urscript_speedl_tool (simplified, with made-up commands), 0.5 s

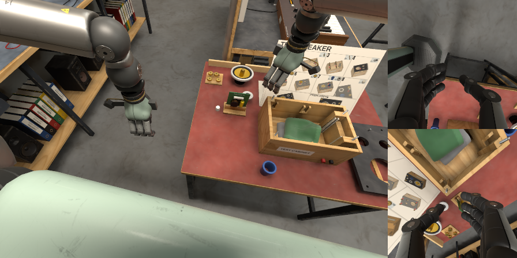R 310 453 485, 0 100 0, -74 0 -68, 33, tips 0 -26 145, 23 25 147, 0 25 147, -23 25 147. L -163 493 322, -1 100 0, 7 0 100, 27, tips 0 23 145, 23 -21 147, 0 -22 147, -23 -21 147. Base. Camera 1473, 0 85 53, 100 0 0

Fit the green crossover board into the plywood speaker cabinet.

right: speedl(in_tool([-0.099, 0.049, 0.017, 0.00, 0.00, -0.66]), a=5)
right: rq_move(187)
right: set_thumb([0.000, 0.000, 0.000])
right: set_index([0.000, 0.000, 0.000])
right: set_middle([0.000, 0.000, 0.000])
right: set_ring([0.000, 0.000, 0.000])
left: speedl(in_tool([0.001, 0.000, 0.000, 0.00, 0.00, 0.00]), a=5)
left: rq_move(201)
left: set_thumb([0.000, 0.000, 0.000])
left: set_index([0.000, 0.000, 0.000])
left: set_middle([0.000, 0.000, 0.000])
left: set_ring([0.000, 0.000, 0.000])
set_base([0.000, 0.000, 0.000])
